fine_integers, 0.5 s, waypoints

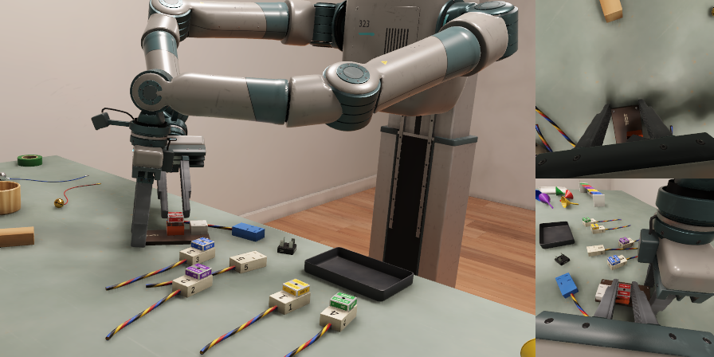R 719 14 53, 38 70 -60, 88 -48 0, 28. L 783 -8 13, 9 -5 -99, -49 -87 0, 59. Camera 1268 854 376, -66 -71 -25, -74 67 5
71900,1386,5297,-21161,-12627,-10565,2783,78273,-807,1321,30114,-7894,1555,5935

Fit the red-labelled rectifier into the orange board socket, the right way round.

71843,1365,5194,-21172,-12596,-10535,4283,78302,-843,1343,30113,-7899,1559,4928
